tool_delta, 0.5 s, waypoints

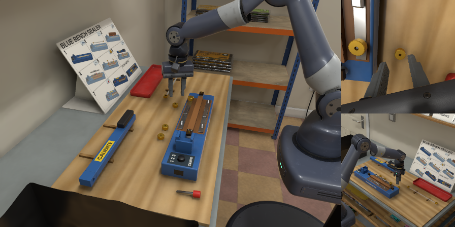R 32 468 876, 0 100 0, -98 0 -17, 34. Base. Camera 1408, 1 54 84, 100 -2 0

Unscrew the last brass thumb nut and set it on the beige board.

R515485470500500620500 B500500500
